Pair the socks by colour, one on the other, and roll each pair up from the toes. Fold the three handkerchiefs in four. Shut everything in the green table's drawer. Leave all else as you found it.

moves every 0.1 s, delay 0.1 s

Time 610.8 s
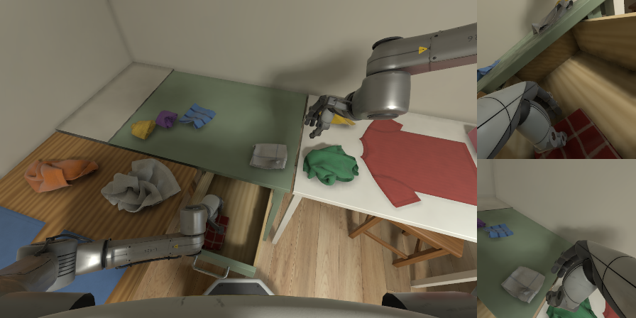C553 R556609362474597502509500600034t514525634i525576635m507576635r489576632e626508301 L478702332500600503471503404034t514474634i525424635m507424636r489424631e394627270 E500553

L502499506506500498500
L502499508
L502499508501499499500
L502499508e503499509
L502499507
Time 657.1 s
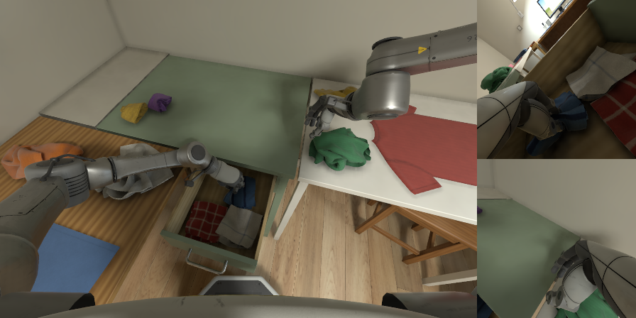C553 R555609363474596502508500600034t514525634i525576635m507576635r489576632e625508302 L495677348515598512405511529000t517456635i525443637m504445636r489449631e398600310 E500553

L496504497t505461479e500498502
L497504497t505461479e500486510
Lt505461479e501476517
Lt505461479e503473519
Lt505461479e504475517
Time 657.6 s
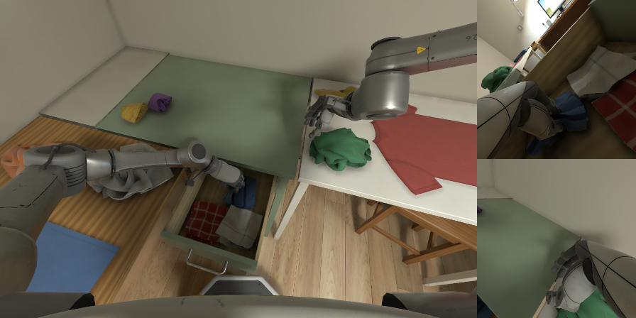C553 R555609362474597502509500600034t514525634i525576635m507576635r489576631e625508301 L496677348514598512405511529000t517456635i525443637m504445636r489449631e399591316 E500553

Lt505461479e505478515
L497503495t505461479e507480514
Lt505461479e507481512
Lt505461479e508483511
Lt505461479e508485510
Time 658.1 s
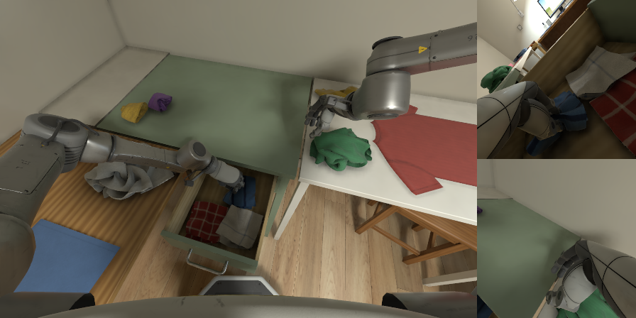C553 R555609362474597502509500600034t514525634i525576635m507576635r489576632e626508300 L495678347514598511405510529000t517456635i525443637m504445636r489449631e402579323 E500553

Lt505461479e508486509
Lt505461479e508487508
Lt505461479
Lt505461479
Lt505461479
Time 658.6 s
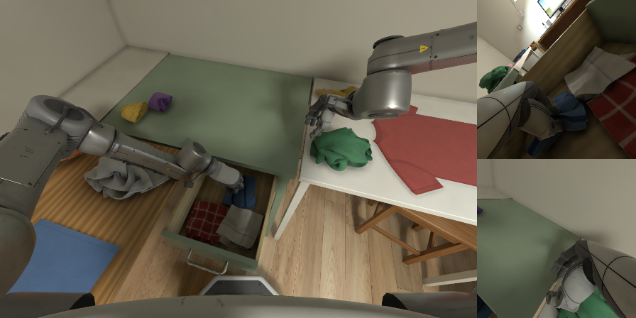C553 R556609362474597502509500600034t514525634i525576635m507576635r489576631e626508300 L495678346514598511405511529000t517456635i525443637m504445636r489449631e405574326 E500553

Lt505461479
Lt505461479
L500499500500500501500t505463480i494524488
L501498500500500506500t502477489i497512494m502504496r500495500
L502498499500500511500t499500497i499494499m502492499r500484501
L502498499502500513500t498514500i500485500m502487500r500482500
L501498499503500513500t497517501i499485500m502485500
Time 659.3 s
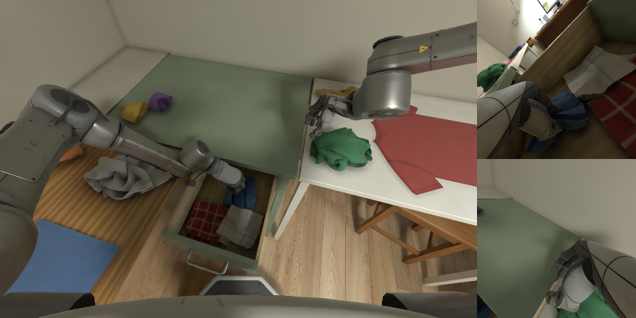C553 R556609362474597502509500600034t514525634i525576635m507576635r489576632e626508300 L496678347504599511404500529000t518455633i525439636m505440635r489438632e414565332 E500553

L500497499504500514500i500490499r500493499
L499497499504500514500t499505500i500498499m500496500r500497500
L499497499504500513500
L499497500503500511500t500499500
L497497500503500509500
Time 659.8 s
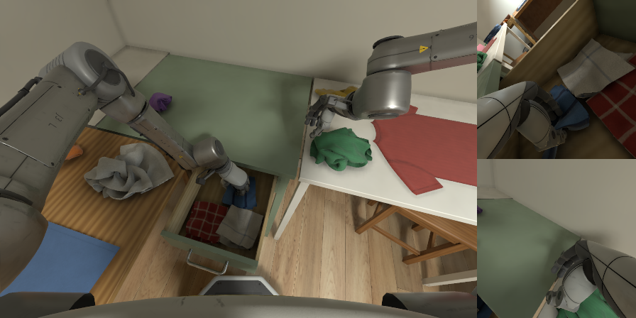C553 R555609362474597502509500600034t514525634i525576635m507576635r489576632e626508300 L494677347480596518407476528027t515471634i525428635m506428635r489428631e435550338 E500553

L496498500502500507500
L494498501501500505500
L493498502501500503500
L493499501
L493499501
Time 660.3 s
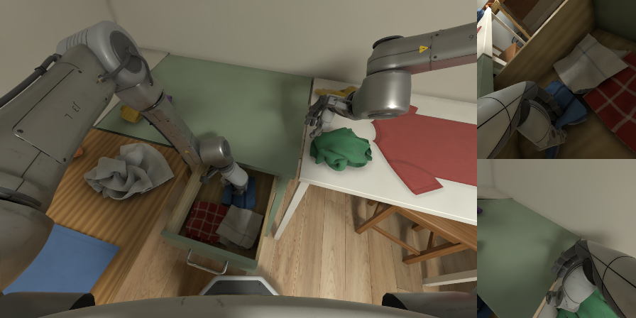C553 R555609362474597502509500600034t514525634i525576635m507576635r489576632e626508300 L491676348471593521410466527026t515470634i525428635m506428635r489428631e441545338 E500553

L492499501
L492499501
L492499501
L493498501
L494496501
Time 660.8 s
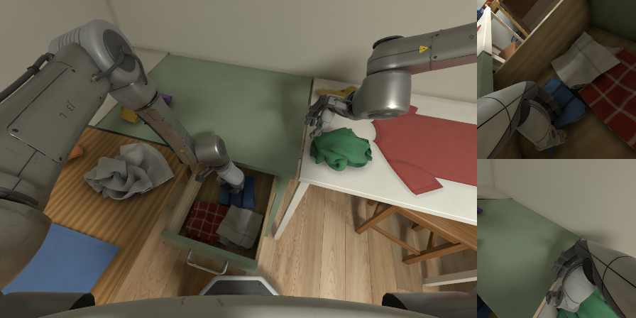C553 R555609362474597502509500600034t514525634i525576635m507576635r489576631e626508300 L488676349471593521410466527026t515470634i525428635m506428635r489428631e438545338 E500553

L495490500
L497481497499497500500
L499474494498494501500
L500472492498493501500
L500472492498493500500
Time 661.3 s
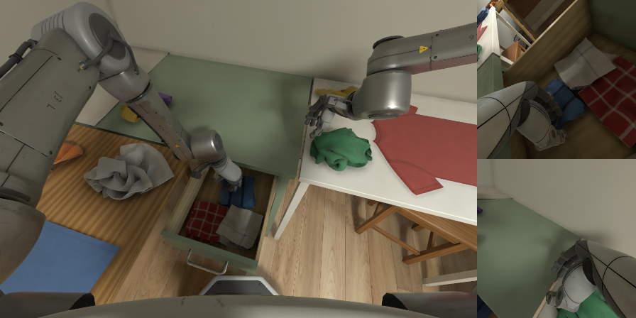C553 R556609362474597502509500600034t514525634i525576635m507576635r489576632e626508300 L486667348469594518409466523026t515470634i525428635m506428635r489428631e438534338 E500553

L499472492498493500500
L499475493498494501500
L500486496
L500496498499499500500
hold
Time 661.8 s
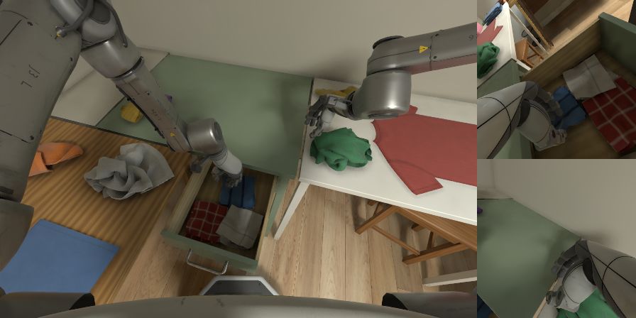C553 R555609362474597502508500600034t514525634i525576635m507576635r489576632e626508300 L486656345467594512407466515026t515470634i525428635m506428635r489428631e438525336 E500553

hold
L499499499
Lt500502500i500499500m500499500r500498500
L499491499500499499500t499505500i500496500m500495500r500495500
L499480500499497498500t499508500i500492500m500492500r500492500
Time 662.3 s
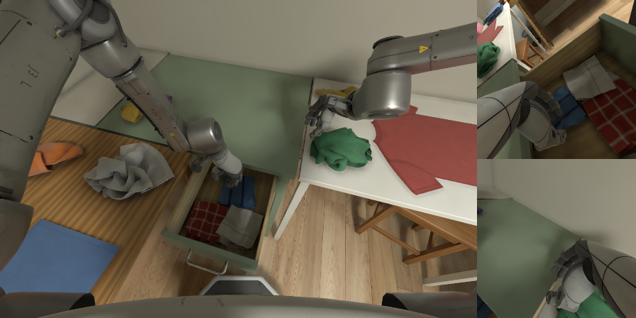C553 R555609362474597502509500600034t514525634i525576635m507576635r489576632e626508300 L486655344468594512407466515030t515472634i525426635m506426635r489425631e437524336 E500553

L498473501499496498500t498510500i500490500m500490500r500490500
L497472501499496498500t498510500i500489500m500490500r500490500
L496473502499495498500t498511500i500490500m500490500r500490500
L496475502498495498500t498511500i500490500m500490500r500489500
L496476503498496498500t498511500i500490500m500489500r500489500
